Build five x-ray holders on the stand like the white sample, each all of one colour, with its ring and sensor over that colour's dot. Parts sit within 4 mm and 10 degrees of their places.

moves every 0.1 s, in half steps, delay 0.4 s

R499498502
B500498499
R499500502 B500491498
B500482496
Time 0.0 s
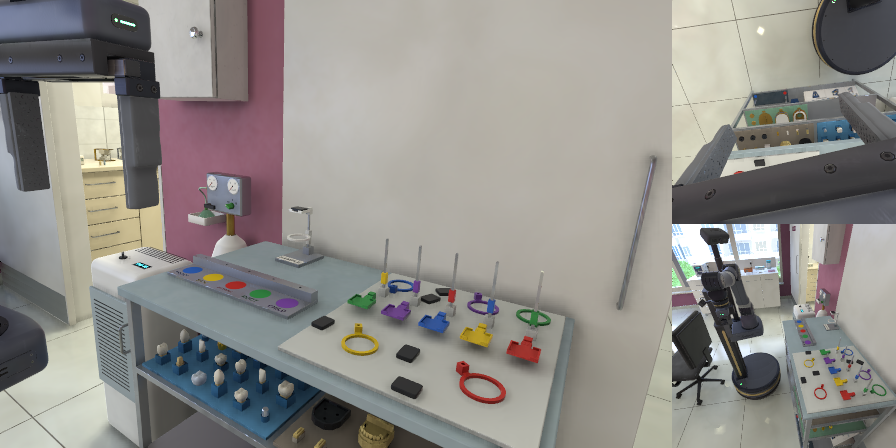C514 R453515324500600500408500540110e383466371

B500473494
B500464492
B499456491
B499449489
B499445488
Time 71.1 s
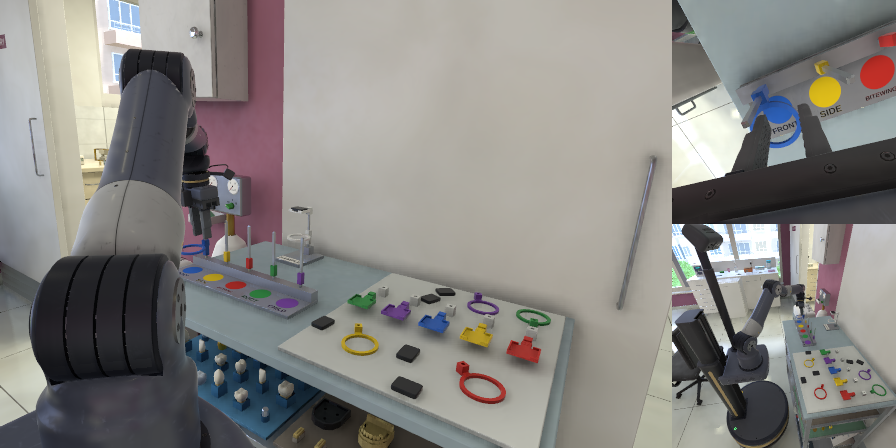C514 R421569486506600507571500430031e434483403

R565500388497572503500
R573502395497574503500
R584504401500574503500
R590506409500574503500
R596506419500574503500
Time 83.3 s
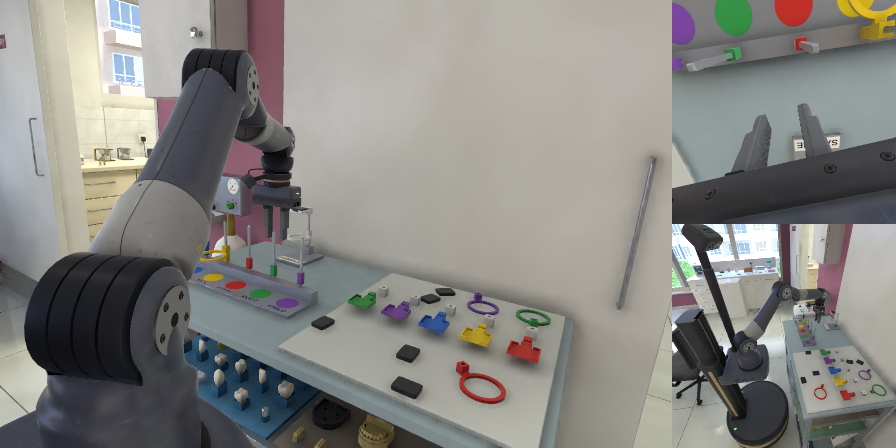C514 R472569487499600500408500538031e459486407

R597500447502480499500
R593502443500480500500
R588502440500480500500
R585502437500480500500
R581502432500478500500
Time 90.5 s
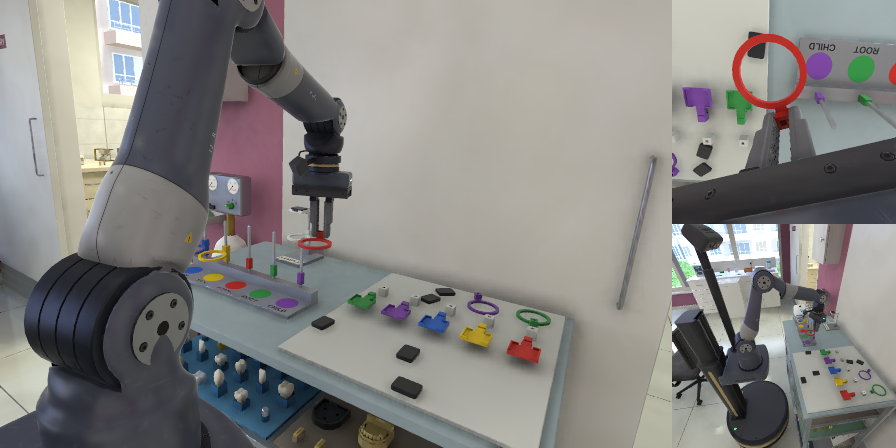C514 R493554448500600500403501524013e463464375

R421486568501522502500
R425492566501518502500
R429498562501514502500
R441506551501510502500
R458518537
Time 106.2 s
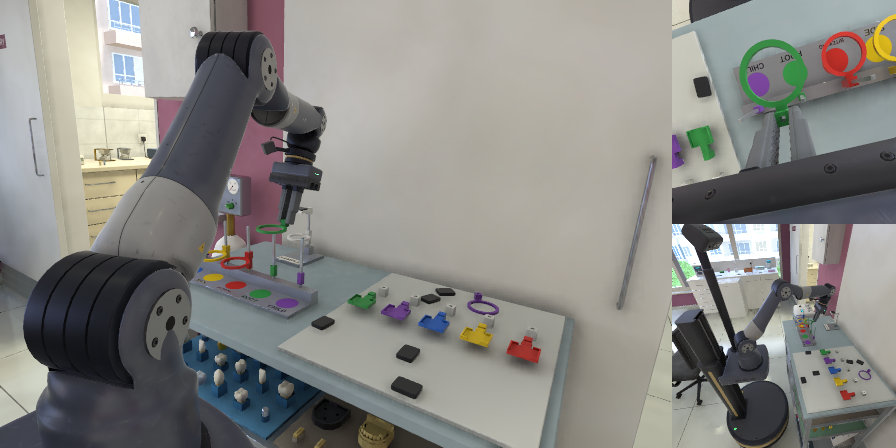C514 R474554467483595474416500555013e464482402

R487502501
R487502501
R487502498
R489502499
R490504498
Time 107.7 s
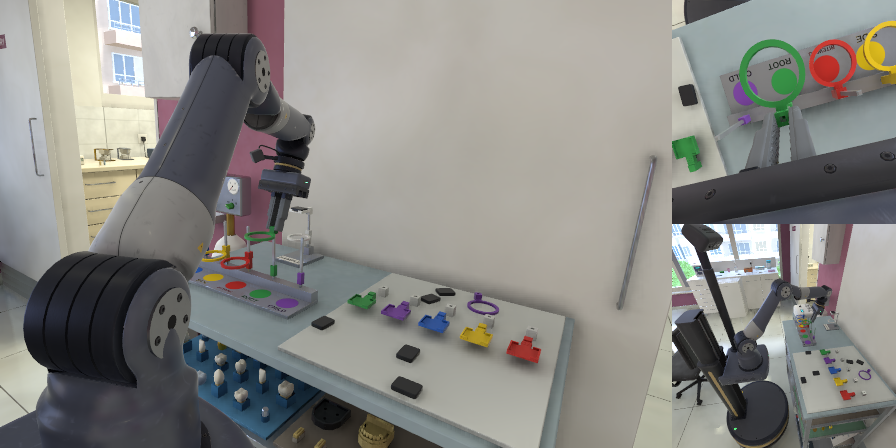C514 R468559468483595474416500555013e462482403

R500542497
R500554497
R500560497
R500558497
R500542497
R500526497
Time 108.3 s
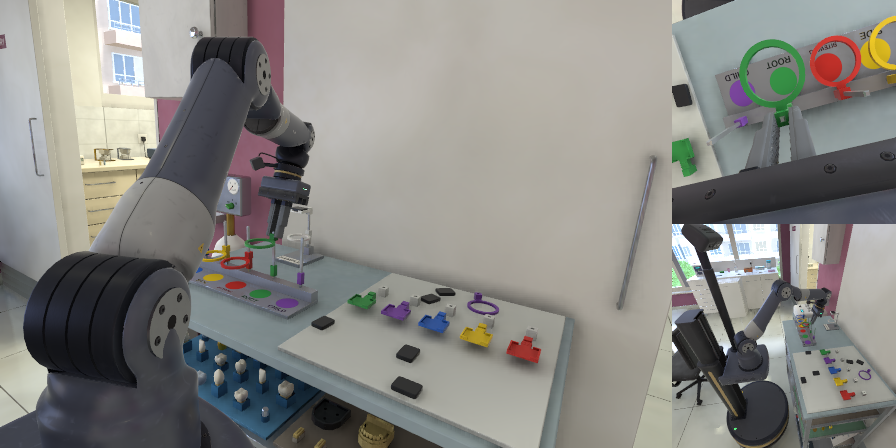C514 R468565468483595474416500555013e462485405

R502512496
hold
hold
R500502497
R500502497499500498518
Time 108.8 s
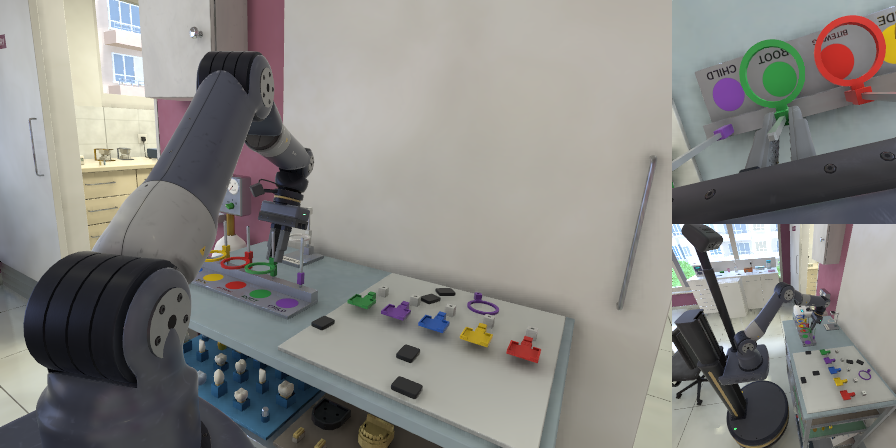C514 R468577468483595474416500555013e463487407

hold
R502502496500500500500
R500498497
hold
hold
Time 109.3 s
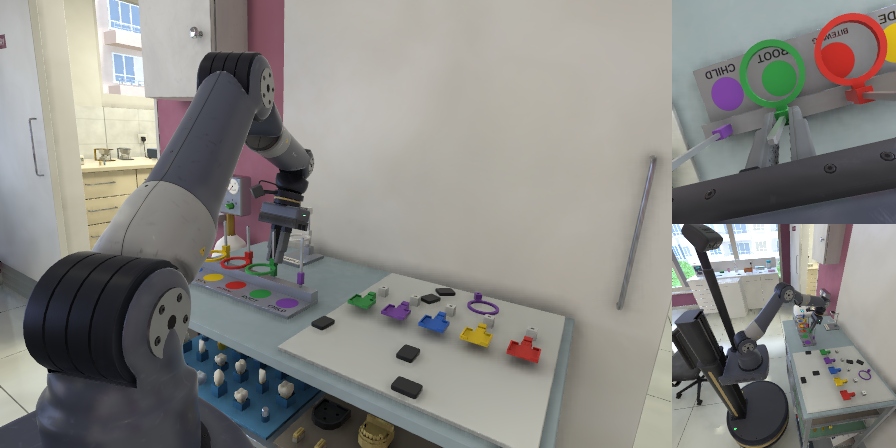C514 R468577468483595474416500555018e462488408

hold
R500484497
R504470499
R520462504502498499500
R540462513503496497500
R571470518509492495500
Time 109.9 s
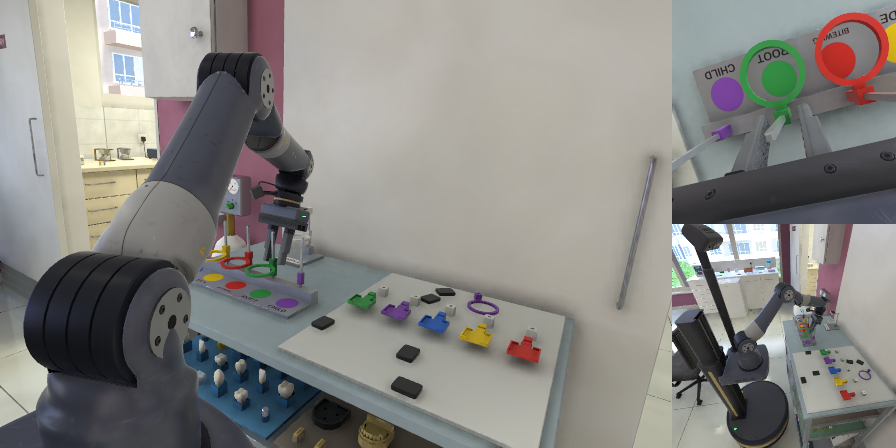C514 R468577468483595474416500555031e462487407

R595482518515490493500
R610490513518488490500
R617494510519486489500
R615498504521484490500
R615500498521484490500
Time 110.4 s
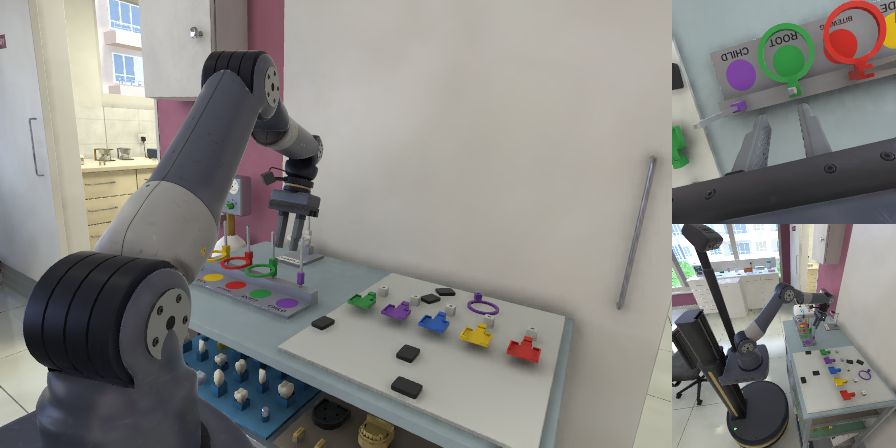C514 R477569471486596476415500552031e465487406

R613502492521484490500
R613502492522484492500
R611504491522486492500
R611504488522486492500
R610506484523484493500
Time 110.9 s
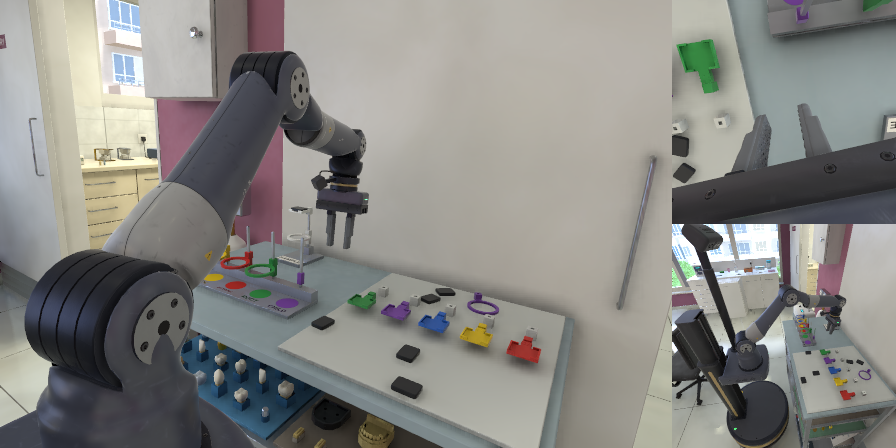C514 R508568473496600492408500540031e477487403

R607506483523484493500
R607508483522486494500
R611508481522486494500
R608510481522486494500
R606512482520488496500
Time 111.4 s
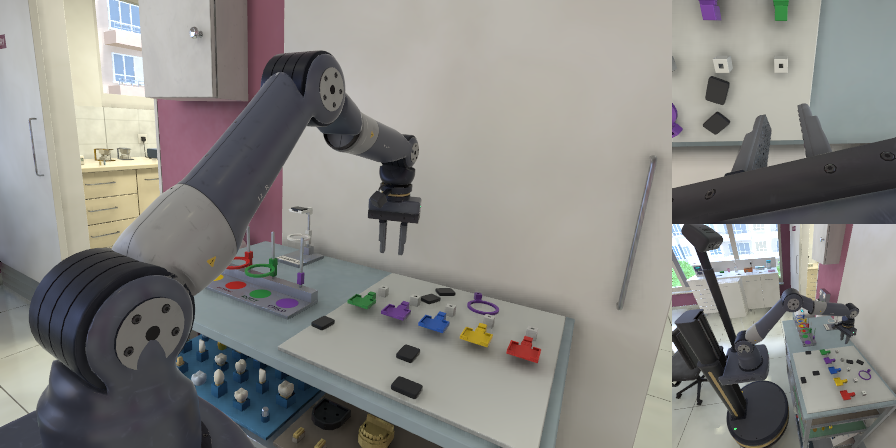C514 R539570470503599513403499526031e490488397

R603518485519488497500
R598524484517488498500
R573530487511494498500
R549536492
R524534497502500499500
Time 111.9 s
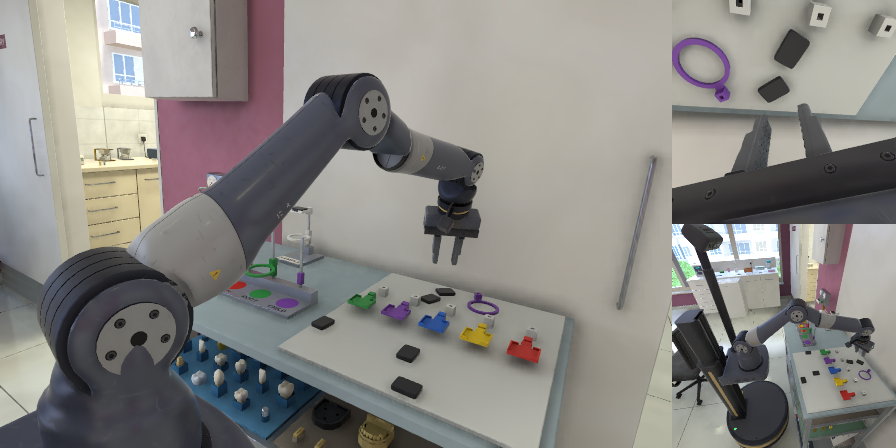C514 R568573466504595532401500513031e505497391

R507528499
R499514498
hold
hold
hold
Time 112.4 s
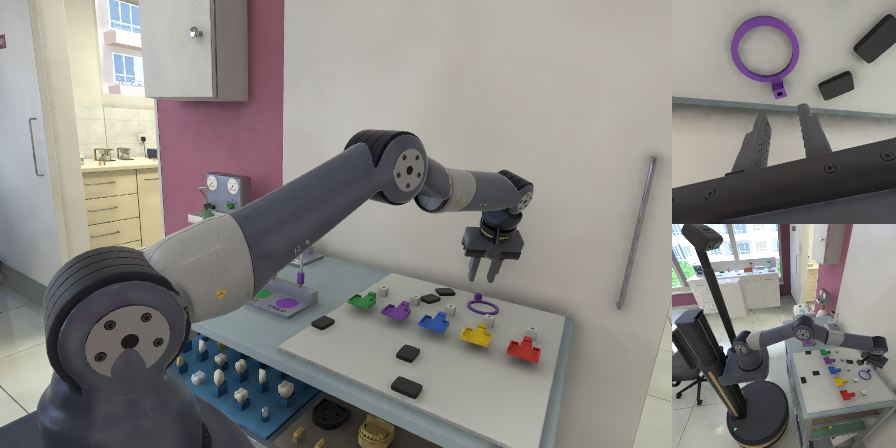C514 R586582463503591540400500507031e517513390

hold
R497498500
hold
R497498500
hold
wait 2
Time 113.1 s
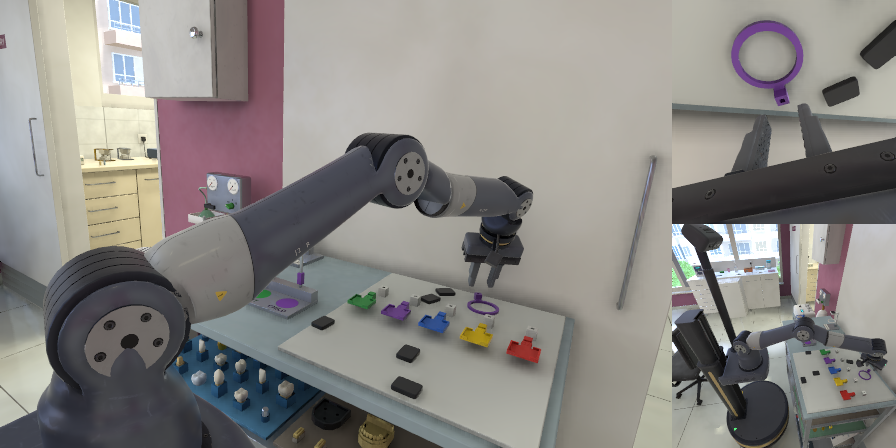C514 R586584463503591540400500507031e517514390

R499514498
R497530497
R497534497
R499528498
R499518498
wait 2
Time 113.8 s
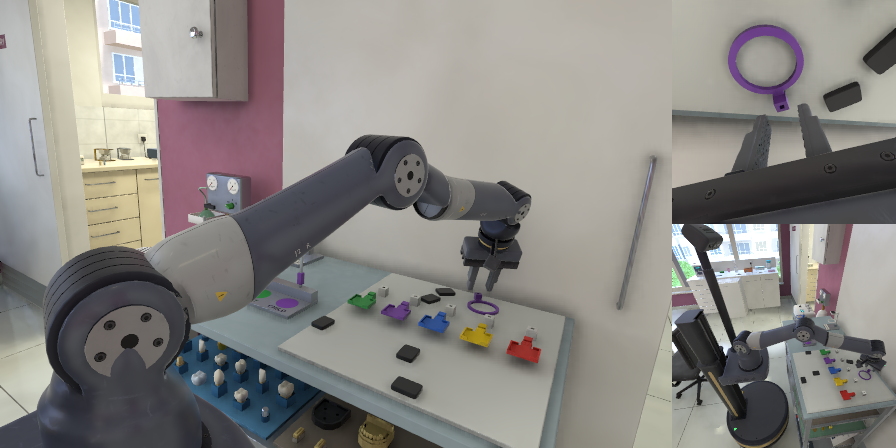C514 R586588463503591540400500507031e518515391

hold
R499498498500500500469
hold
hold
hold
hold
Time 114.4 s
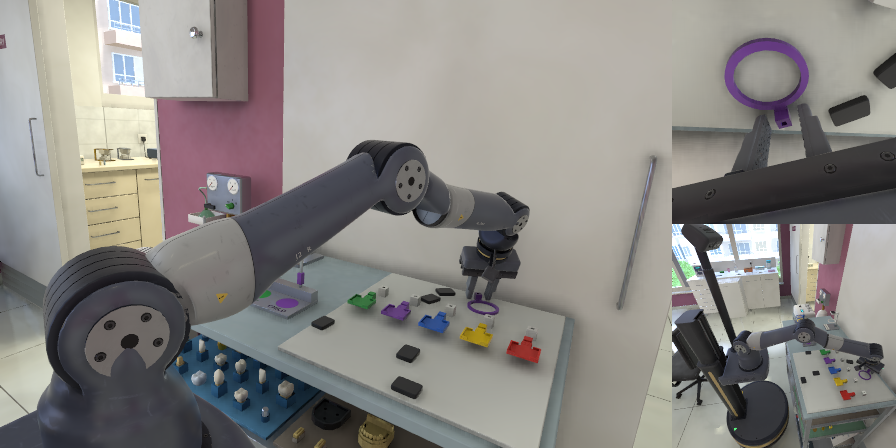C514 R586591463503591540400500507031e518516391

hold
R499490498
R499478498
R493462498
R485450497500502500500
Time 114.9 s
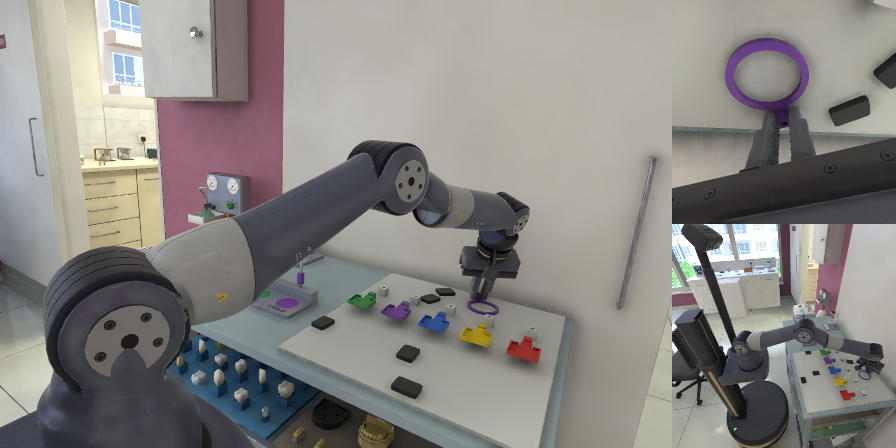C514 R586591463503591540400500507013e518516391

R465442496500504500500
R438442496500508500500
R415444494500512500500
R407448493498514501500
R404452493498514501500
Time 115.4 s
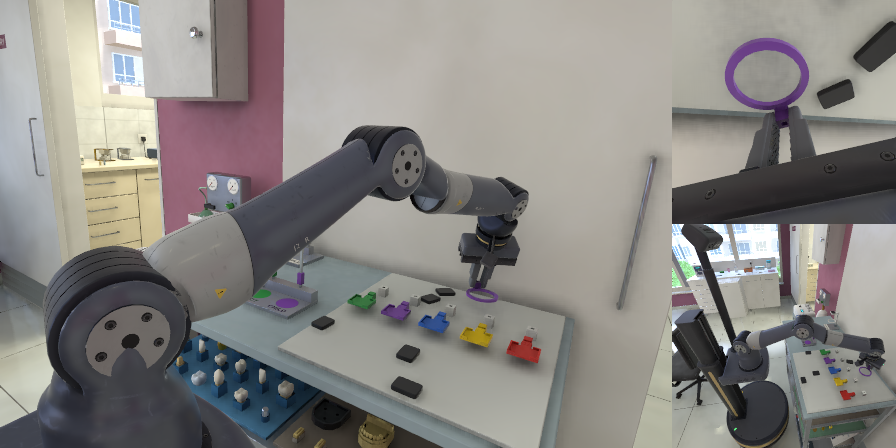C514 R584583463504591540400500509013e516511390

R401456493500514500500
R403458492500514500500
R401458493498516501500
R401460493498516501500
R398460493500516500500
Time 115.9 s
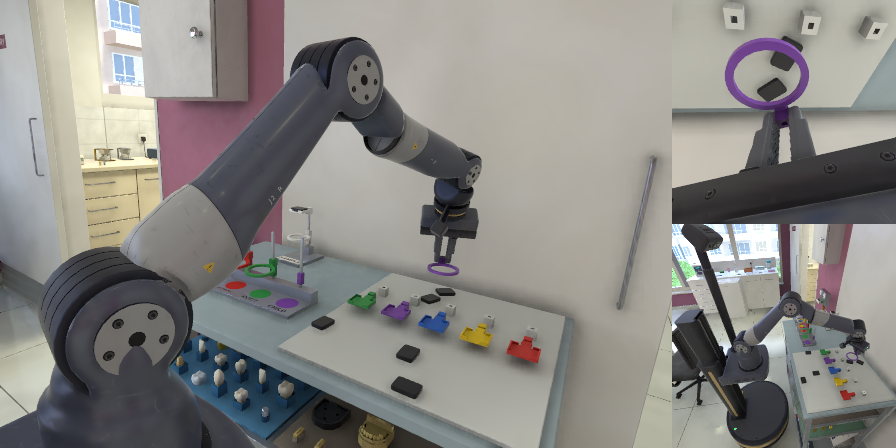C514 R560569462509591540402501520013e499486386

R400462492500516500500
R401464493498516501500
R401464493498516501500
R398466493501514502500
R398468493501514502500
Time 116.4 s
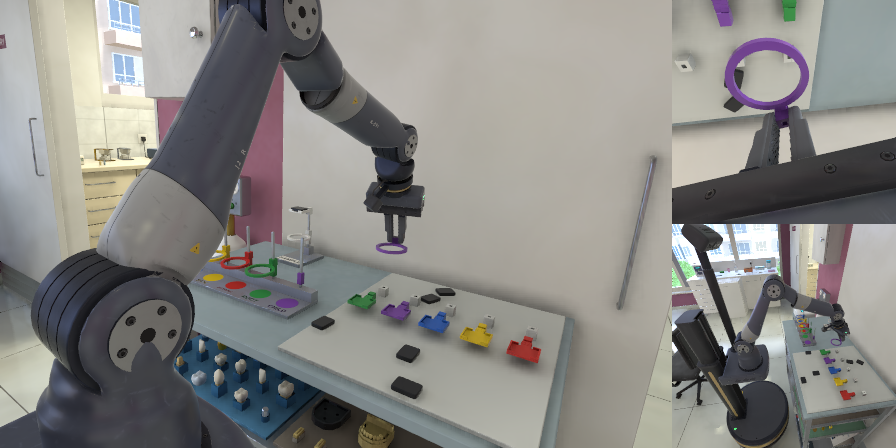C514 R531557461516591538407501537013e476468377

R400468492498514501500
R401474493498512501500
R407480493500512500500
R425496493500508500500
R449514496
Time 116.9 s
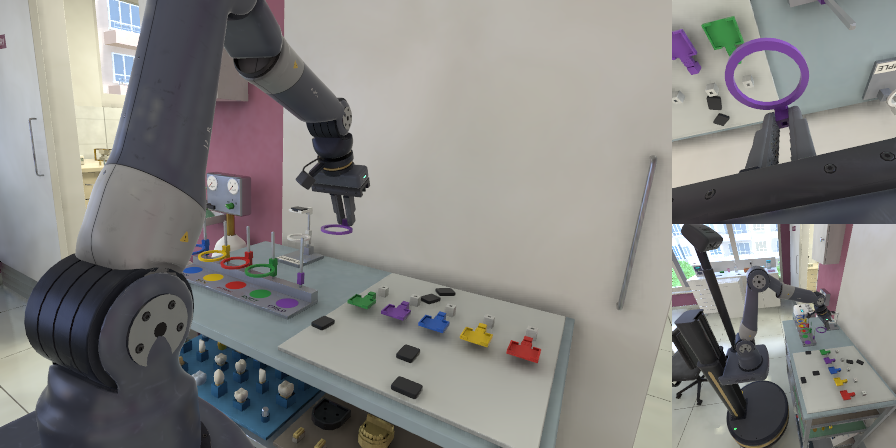C514 R503548459520591535413501549013e461460367

R472524498
R487526498500500503500
R499518498
hold
hold
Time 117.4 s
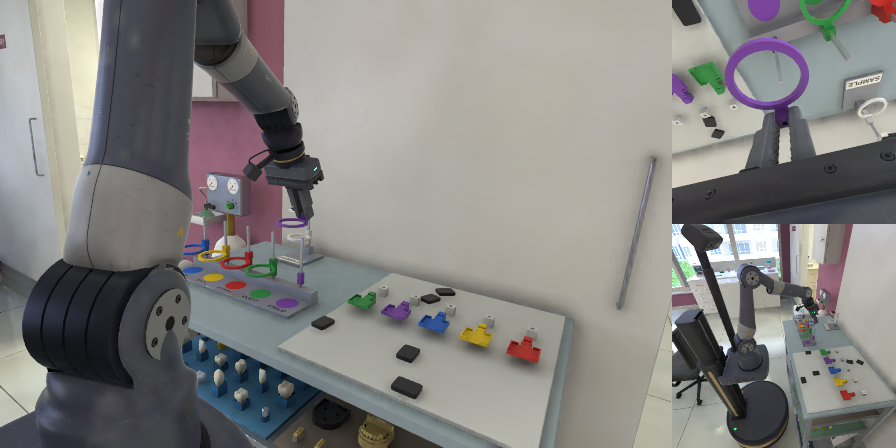C514 R485548459523591534416501554013e455459364

hold
hold
R502500499
R503500497
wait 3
R502510499
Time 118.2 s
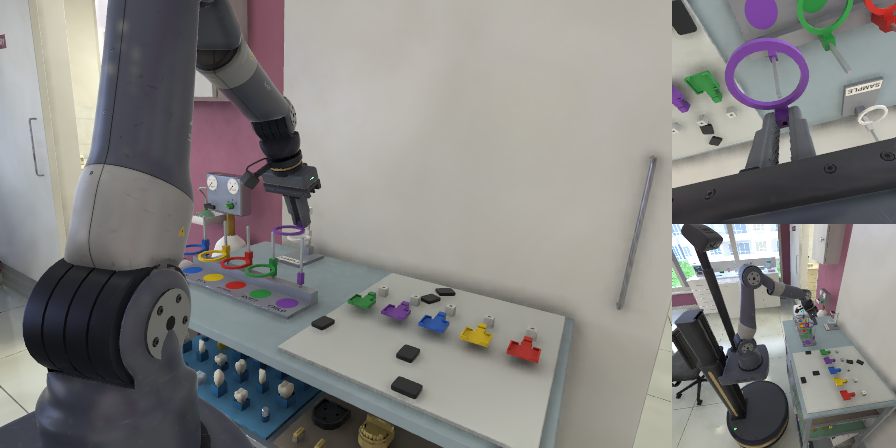C514 R485552458522592534416500554013e455459365

R502520499
R502524499
R502520499
R502516499
R500512497
hold
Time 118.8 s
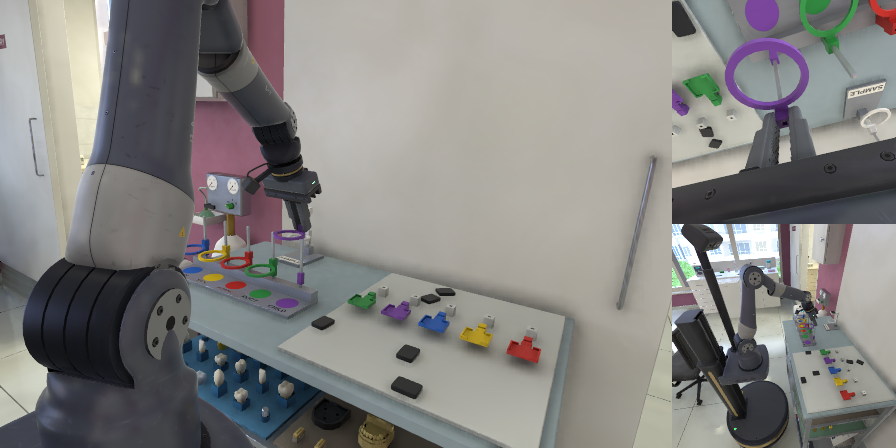C514 R485555458522592534416500554013e455459366

hold
hold
R500512497
R500526497
R500544497
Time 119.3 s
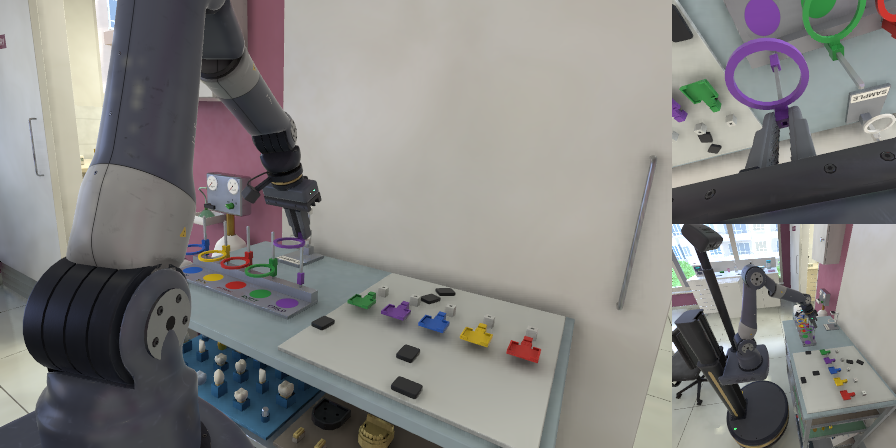C514 R485558458522592534416500554013e456460368

R500554497
R499560496
R499556496
R499544496
R500526497
R500512497
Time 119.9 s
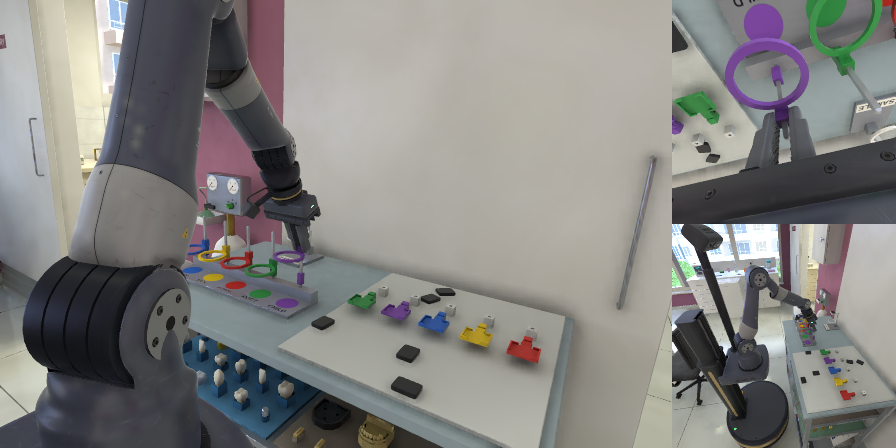C514 R485567458522592533416500555013e457462373

hold
hold
hold
R502502499500500500518
hold
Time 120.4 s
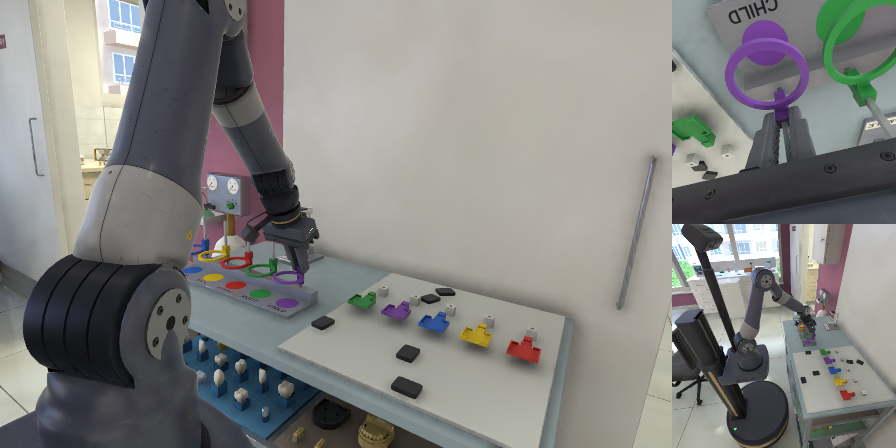C514 R485577458522592534416500554013e458465379

R500502497
hold
hold
hold
hold
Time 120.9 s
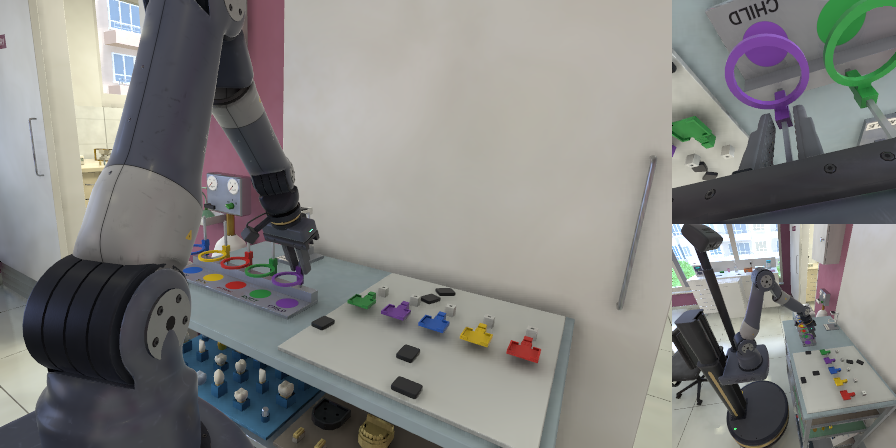C514 R485578458522592534416500554031e458465379

hold
R500484500
R501468502
R508454506
R519444515
R539438533498500501500
R556438546496500501500
R573446553496500501500
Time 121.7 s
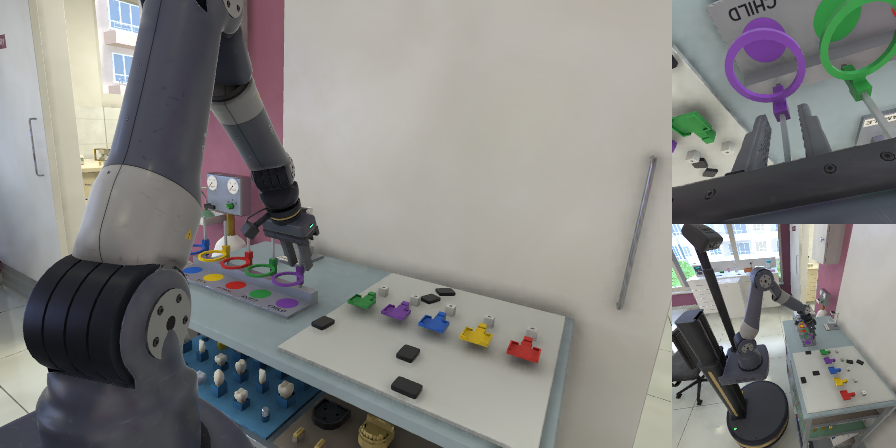C514 R485574458522592534416500554031e458464377

R581454551497500503500
R592460545497500503500
R595468534497500503500
R601476521497500503500
R602484507
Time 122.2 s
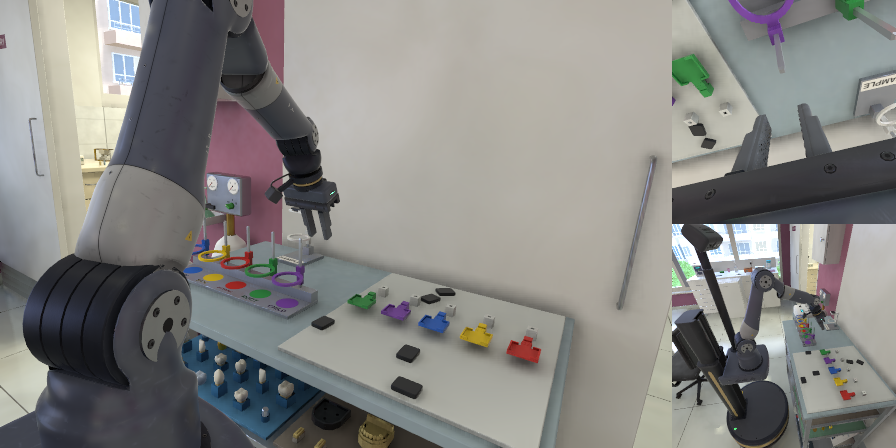C514 R499557469521593531416500554031e464466380

R600492490497502500500
R594500474496502501500
R590508454497500503500
R581516440497500503500
R572528424496500501500
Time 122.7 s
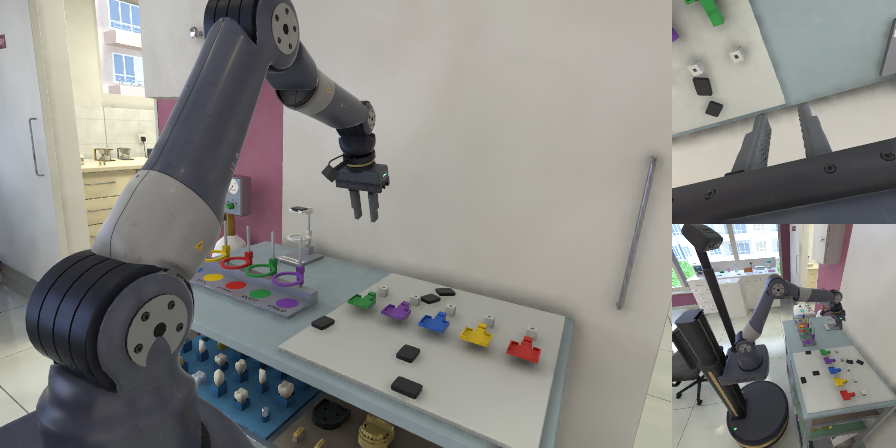C514 R526551476518594528416500554031e477474388

R561536418496500501500
R550542411497500503500
R539550411497500503500
R527560413496500501500
R520568419496500501500
